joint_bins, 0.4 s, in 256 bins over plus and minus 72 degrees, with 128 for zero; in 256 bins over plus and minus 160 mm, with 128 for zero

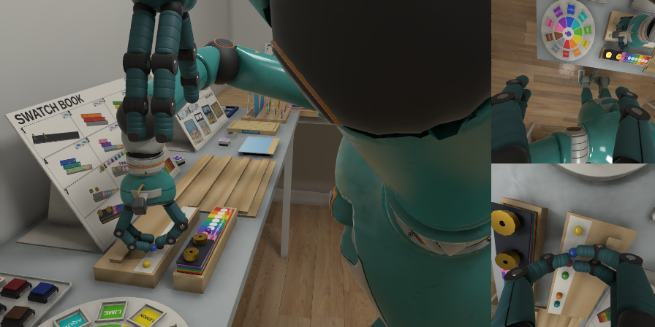R joints 135 34 -92 89 108 -78 68, 486 54 45, 0 0 -100, 98 20 0, 4, tips 0 -12 130, 12 12 132, -12 7 130. L joints 170 85 -92 103 -47 115 -30, 375 250 346, 0 0 -100, 0 -100 0, 126, tips 0 75 145, 12 -74 147, -12 -74 147. Torso joints 338. Base. Camera 266 624 431, 9 -93 -36, -99 -10 0

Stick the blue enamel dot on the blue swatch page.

131 134 129 137 130 127 145 0 128 128 128 128 128 128 128 128 128 128 128 128 128 128 128 128 255 128 128 128 128 128 128 128 128 128 128 128 128 128
